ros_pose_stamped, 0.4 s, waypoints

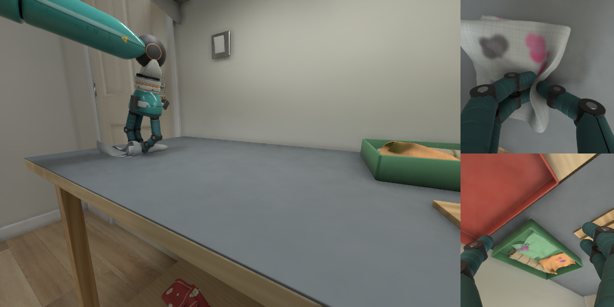R 506 -391 184, 19 28 -94, -83 56 0, 110, tips 0 -64 146, 12 62 147, -12 62 147. L 448 531 21, -4 21 -98, 21 -95 -22, 0, tips 0 7 142, 12 -10 145, -12 -8 145. Base. Head 34 12. Camera 164 52 110, 81 55 -21, 56 -83 0
right_pose: {position: {x: 0.5060, y: -0.3915, z: 0.1837}, orientation: {x: -0.460, y: 0.871, z: 0.080, w: 0.153}}
right_gripper: {position: 0.1097}
right_thumb: {thumb_x: 0.0000, thumb_y: -0.0643, thumb_z: 0.1457}
right_index: {index_x: 0.0115, index_y: 0.0624, index_z: 0.1469}
right_middle: {middle_x: -0.0115, middle_y: 0.0625, middle_z: 0.1468}
left_pose: {position: {x: 0.4481, y: 0.5312, z: 0.0207}, orientation: {x: -0.988, y: -0.108, z: 0.010, w: 0.110}}
left_gripper: {position: 0.0000}
left_thumb: {thumb_x: 0.0000, thumb_y: 0.0073, thumb_z: 0.1422}
left_index: {index_x: 0.0115, index_y: -0.0096, index_z: 0.1452}
left_middle: {middle_x: -0.0115, middle_y: -0.0082, middle_z: 0.1447}
base: {forward: 0.0000, left: 0.0000, turn_left: 0.000}
head: {pan: 0.599, tilt: 0.211}

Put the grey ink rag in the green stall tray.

right_pose: {position: {x: 0.5060, y: -0.3913, z: 0.1838}, orientation: {x: -0.460, y: 0.871, z: 0.080, w: 0.153}}
right_gripper: {position: 0.1099}
right_thumb: {thumb_x: 0.0000, thumb_y: -0.0644, thumb_z: 0.1457}
right_index: {index_x: 0.0115, index_y: 0.0628, index_z: 0.1469}
right_middle: {middle_x: -0.0115, middle_y: 0.0629, middle_z: 0.1468}
left_pose: {position: {x: 0.4463, y: 0.5363, z: 0.0377}, orientation: {x: -0.990, y: -0.108, z: 0.008, w: 0.093}}
left_thumb: {thumb_x: 0.0000, thumb_y: -0.0057, thumb_z: 0.1357}
left_index: {index_x: 0.0115, index_y: 0.0039, index_z: 0.1393}
left_middle: {middle_x: -0.0115, middle_y: 0.0025, middle_z: 0.1401}
base: {forward: 0.0000, left: -0.0001, turn_left: 0.000}
head: {pan: 0.597, tilt: 0.210}
